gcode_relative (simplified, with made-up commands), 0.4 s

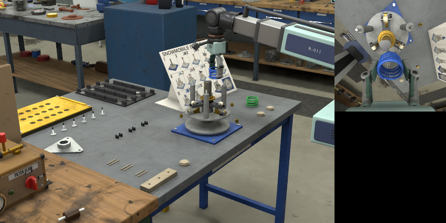R 669 -41 246, 0 0 -100, 86 -50 0, 57. Base. Camera -333 1516 795, 59 -72 -36, -78 -62 -2

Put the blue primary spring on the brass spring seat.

G91 G1 X4.7 Y18.9 Z0.1 A0.0 B0.0 C0.0 S44.2
